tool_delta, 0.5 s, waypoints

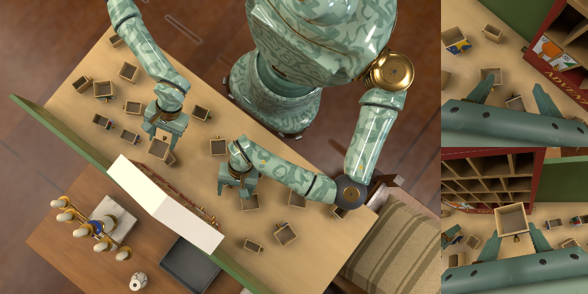R -170 1121 129, -23 81 -53, -92 0 40, 53. L 36 1223 -23, -10 83 -55, -99 -1 17, 76. Base. Camera 1335, 0 100 10, 100 0 0

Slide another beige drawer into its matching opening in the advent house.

R532511513484501523490 L472456517519500473500 B500500500
